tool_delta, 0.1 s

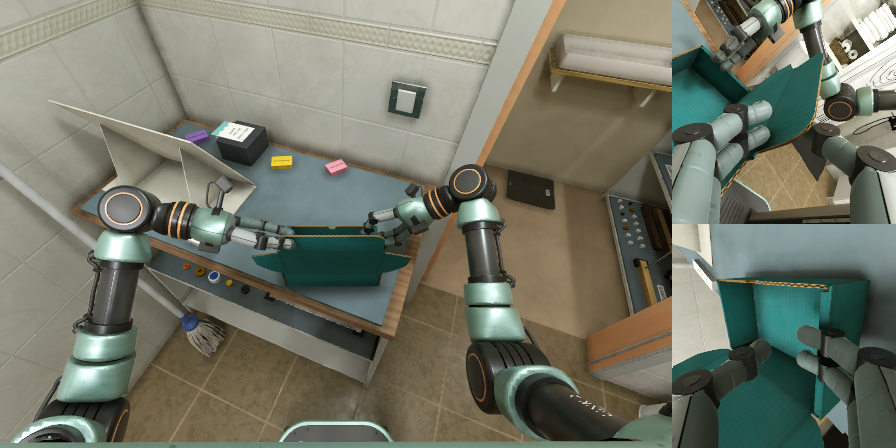R 81 553 401, -75 66 1, 66 75 1, 20, tips 0 -19 146, 12 18 146, -12 18 147. L -88 426 297, 94 34 0, 23 -66 -72, 22, tips 0 20 146, 12 -18 147, -12 -19 147. Base. Head 0 52. Camera 657, 0 79 62, 100 0 0

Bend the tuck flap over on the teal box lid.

R498515512501499502528t500500500i500525504m500531504 L504492501500499482498t500499500i500500500m500502499 B500500500
